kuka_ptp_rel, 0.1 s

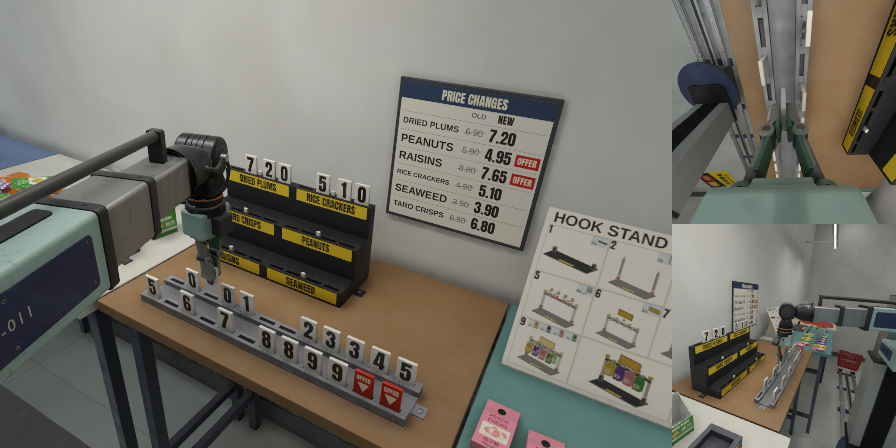R joints 71 89 85 85 0 -89 -71, 251 -596 115, 0 0 -100, -1 -100 0, 5. Torso joints 689. Base. Camera -296 -53 612, 41 -78 -46, -87 -49 5

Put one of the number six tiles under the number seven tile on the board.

PTP_REL {A1 -0.35, A2 0.77, A3 11.1, A4 11.1, A5 0.00, A6 -0.76, A7 0.35}
GRIP(0.0)
